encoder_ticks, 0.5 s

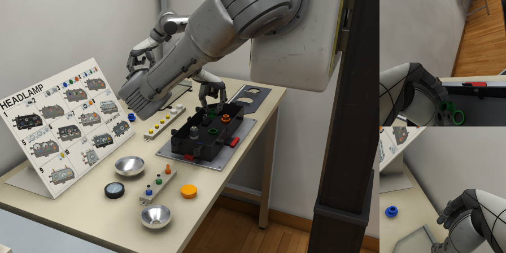R joints 33 55 -41 91 60 -49 4, 692 -362 142, -1 0 -100, 88 48 0, 35, tips 14 25 134, 25 77 136, 7 77 135, -11 43 71. L joints 50 -3 -71 88 75 -76 -52, 347 -242 109, 0 1 -100, 78 63 0, 13, tips 16 -35 134, 26 -64 135, 6 -65 135, -12 -46 60. Torso joints 891. Base. Camera -113 905 694, 38 -80 -47, -90 -43 -1
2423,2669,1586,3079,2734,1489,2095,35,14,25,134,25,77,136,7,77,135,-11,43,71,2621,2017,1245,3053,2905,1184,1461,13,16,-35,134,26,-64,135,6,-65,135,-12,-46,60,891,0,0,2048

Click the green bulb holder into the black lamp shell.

2423,2669,1586,3080,2733,1489,2095,35,15,25,134,25,77,136,7,77,135,-11,43,71,2668,2013,1163,2991,2958,1294,1433,0,15,-50,129,24,-55,132,7,-57,132,-12,-46,61,891,0,0,2048
